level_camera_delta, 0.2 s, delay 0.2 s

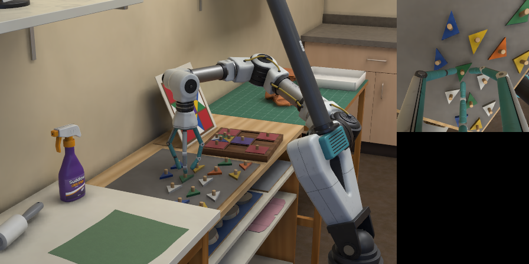R -44 780 1943, 0 100 0, 85 0 -52, 35, tips 0 -24 199, 21 12 199, -21 12 199. Base. Camera 1590, 0 32 95, 100 0 0

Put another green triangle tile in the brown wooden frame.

R499508500500500500498t500502500i498498500m502499500 B500500500
